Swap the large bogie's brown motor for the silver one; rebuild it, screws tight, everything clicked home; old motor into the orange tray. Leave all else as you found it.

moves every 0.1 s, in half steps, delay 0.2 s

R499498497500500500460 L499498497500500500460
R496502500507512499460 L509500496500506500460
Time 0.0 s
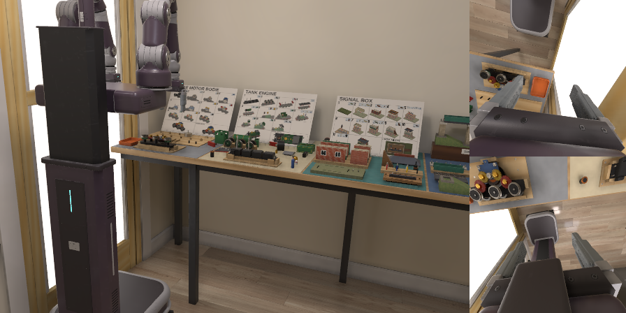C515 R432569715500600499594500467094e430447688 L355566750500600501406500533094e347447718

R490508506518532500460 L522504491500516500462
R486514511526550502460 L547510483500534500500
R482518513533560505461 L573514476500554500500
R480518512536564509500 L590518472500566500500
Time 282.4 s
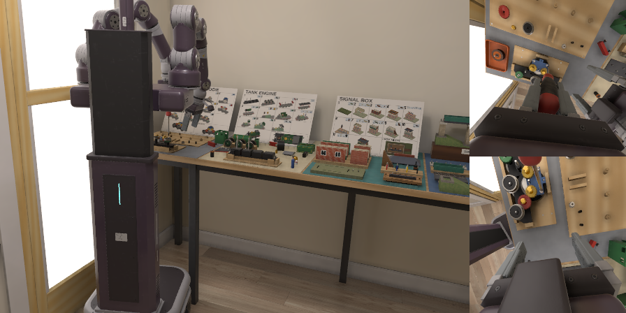C515 R446597758472595511538500593094e457481719 L421573771500600500596500474030e392464735

R564440501500490504460 L503468495514476485500
R553424502502482510460 L506484496527454473500
R537410503504472515479 L504492497530444463500
R520406501504466520500 L504494497528444458500
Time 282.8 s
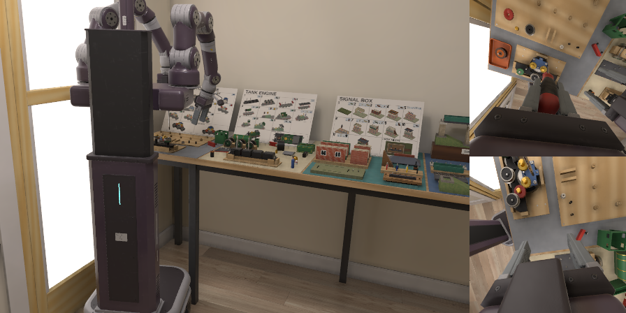C515 R458588759469595511535501594061e464474719 L421566771504600504598497481030e388458730

R510418503502468519500 L502494501522454464500
R505436503501474516500 L503496499515466470500
R504444502500478513500 L505498498512472472500
R496446500501480512500 L504496497512470468500
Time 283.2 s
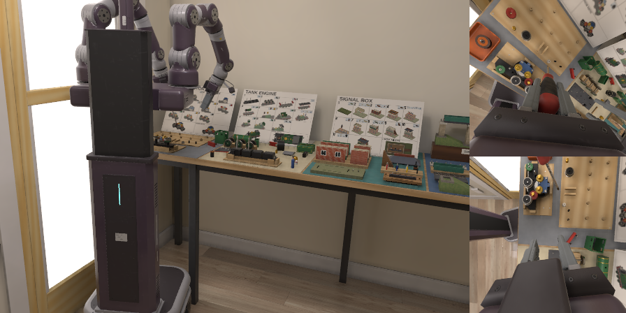C515 R464570760456590506515501599040e468467715 L422564771524593529594470516030e383454723

R467446499503482513500 L504494496511464456500
R445452497502484510500 L504494493512458445500
R445470497 L504494493511456438500
R461486498501496503500 L504494493507468437500
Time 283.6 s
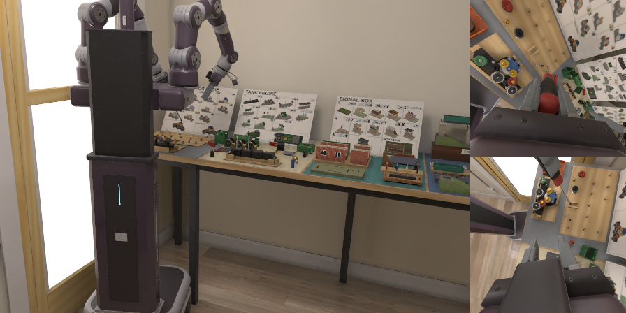C515 R462559761448585500500500600040e471458719 L424564771538582544578446533030e381455720

R479496496 L509494487498504441500
R495498497499500502500 L515496479492536445500
L514496471490548444500
L511494470490552444500
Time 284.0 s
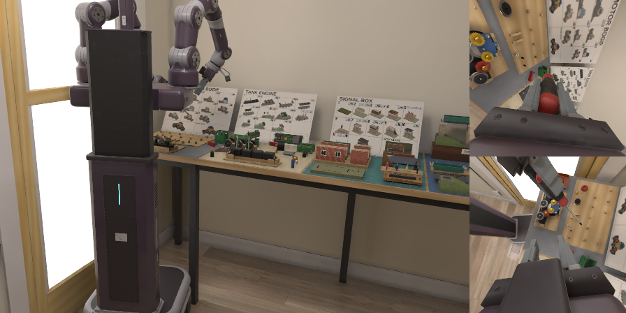C515 R454555760446584498496499600040e468454720 L425563769560558555540419542030e380463723

L508492471493552443500
L504492470494548445500
R497498496 L497492474495540457500
L496494482497528470500
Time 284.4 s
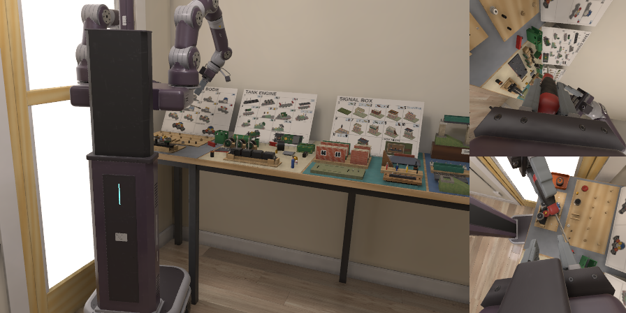C515 R454555760446584498496500600040e468454720 L429562763593529524519409537030e371477740

L498498490499514484500
hold
hold
hold
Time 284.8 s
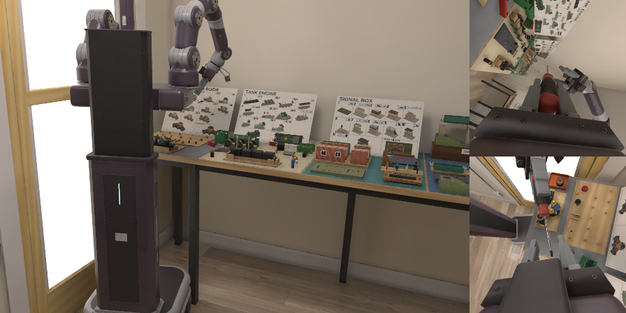C515 R454555760446584498496500600040e468454720 L428561760600507503505407537030e368489748

hold
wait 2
L499498502
hold
hold
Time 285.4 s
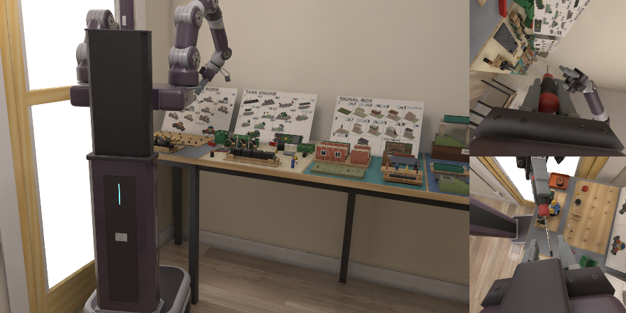C515 R454555760446584498496500600040e468454720 L428561760600507503505407537030e368489748

hold
R491508500500500500480
R484518501
R473530500e495514522
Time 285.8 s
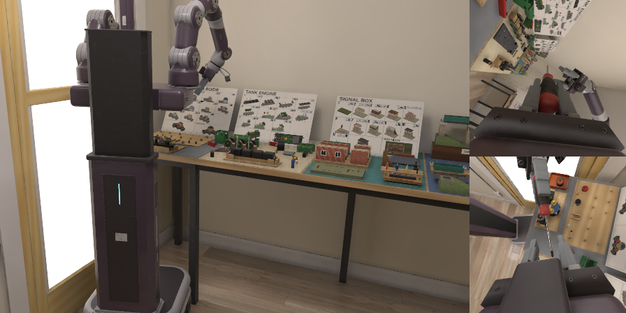C515 R454555760446584498496500600037e468454720 L429561760600507503505407537030e368489748

R469538500502498501500e494518526
R471534499e494518521
R480524499e494514513
R490510497e496506507
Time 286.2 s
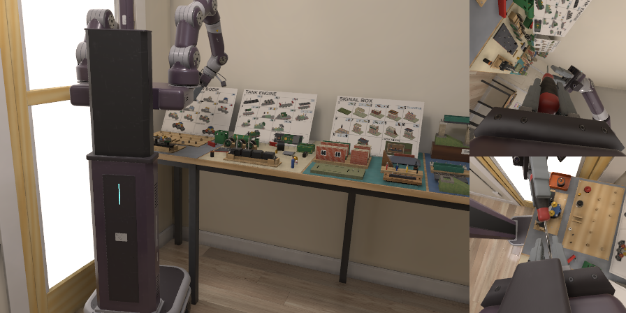C515 R449562761445584497495500600020e467456724 L428561760600507503505407537030e368489748

Re498502504
hold
hold
R499498497500500500480
L499498497
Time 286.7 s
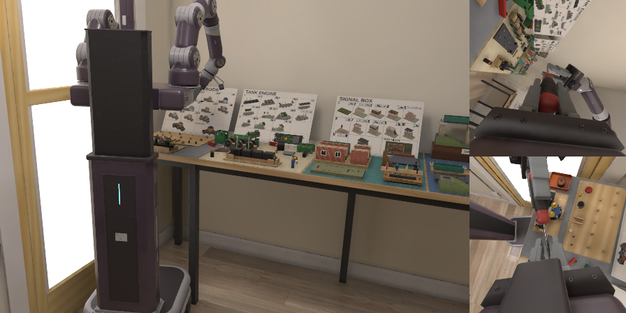C515 R447564761445584498495500600020e466458726 L428561760600507503505407537030e368489748

hold
hold
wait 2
L499498497500502500528
hold
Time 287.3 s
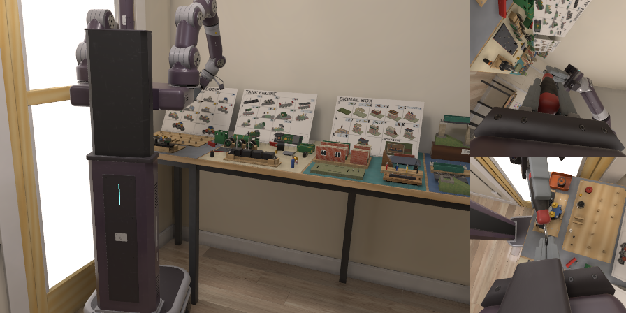C515 R447564760445584497495500600005e466458726 L428561760600507503505407537030e368489748

hold
hold
L494498499
L486498497
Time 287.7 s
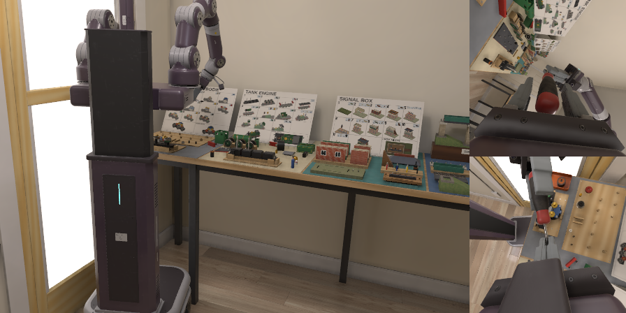C515 R447564761445584498495500600005e466458725 L429561760600507502506407537058e368489748

R507498499 L475498496
R521498499 L462496496
R538498501 L459494497
R551498501 L468496497
